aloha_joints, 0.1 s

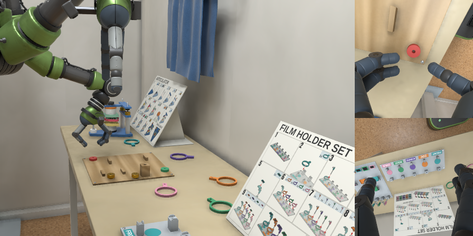R joints 38 -4 135 -35 -105 -137, 302 -470 401, 0 1 -100, 14 99 1, 126, tips 0 -75 146, 12 74 147, -12 74 147. L joints 10 2 68 1 -110 1, 366 267 56, 0 0 -100, -98 -19 0, 42, tips 0 30 130, 12 -29 131, -12 -29 131. Torso joints 840. Base. Camera 168 -1144 481, 35 91 -22, 94 -35 3
[0.167, 0.035, 1.185, 0.016, -1.916, 0.025, 0.33, 0.000, 0.030, 0.130, 0.012, -0.029, 0.131, -0.012, -0.029, 0.131, 0.663, -0.075, 2.360, -0.614, -1.841, -2.399, 1.00, 0.000, -0.075, 0.146, 0.012, 0.074, 0.147, -0.012, 0.074, 0.147, 0.840, 0.000, 0.000, 0.000]

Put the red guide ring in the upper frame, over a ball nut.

[0.168, 0.028, 1.195, 0.015, -1.919, 0.024, 0.33, 0.000, 0.030, 0.130, 0.012, -0.029, 0.130, -0.012, -0.029, 0.131, 0.667, -0.078, 2.365, -0.611, -1.840, -2.401, 1.00, 0.000, -0.075, 0.146, 0.012, 0.074, 0.147, -0.012, 0.074, 0.147, 0.840, 0.001, 0.000, 0.000]
